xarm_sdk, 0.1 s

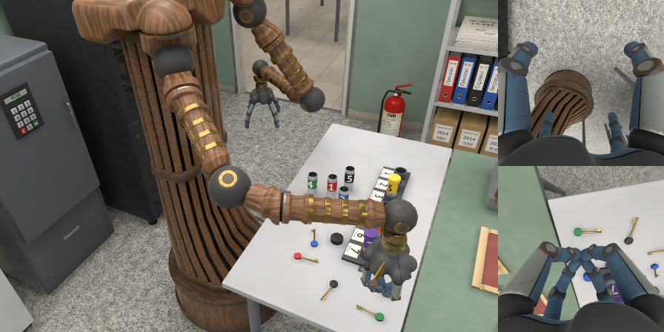R 806 -376 918, -1 1 -100, -60 80 1, 6, tips 0 -13 174, 10 0 172, 0 12 173, -10 0 172. L -49 549 751, 0 0 -100, 38 93 0, 195, tips 0 110 179, 110 0 179, 0 -110 179, -110 0 179. Base. Camera 880 -1168 1937, -41 68 -61, 88 47 -6
right.set_servo_cartesian([805.6, -375.7, 918.1, 179.4, 0.0, -143.4])
right.set_gripper_position(24)
right.move_thumb(0.0, -13.4, 173.8)
right.move_index(10.2, -0.5, 171.8)
right.move_middle(0.0, 11.8, 172.5)
right.move_ring(-10.0, -0.5, 172.1)
left.set_servo_cartesian([-48.8, 549.4, 751.1, 180.0, 0.0, 157.7])
left.set_gripper_position(850)
left.move_thumb(0.0, 109.7, 178.9)
left.move_index(109.8, 0.0, 178.8)
left.move_middle(0.0, -109.8, 178.8)
left.move_ring(-109.8, 0.0, 178.8)
base.move(0.0, 0.0, 0.0)

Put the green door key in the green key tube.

right.set_servo_cartesian([812.7, -391.1, 878.8, 180.0, 0.3, -144.6])
right.set_gripper_position(99)
right.move_thumb(0.0, -21.4, 178.8)
right.move_index(21.2, -0.5, 178.8)
right.move_middle(0.0, 21.8, 178.5)
right.move_ring(-21.0, -0.5, 179.1)
left.set_servo_cartesian([-48.7, 549.6, 751.0, 180.0, -0.1, 157.7])
base.move(0.1, 0.0, 0.0)
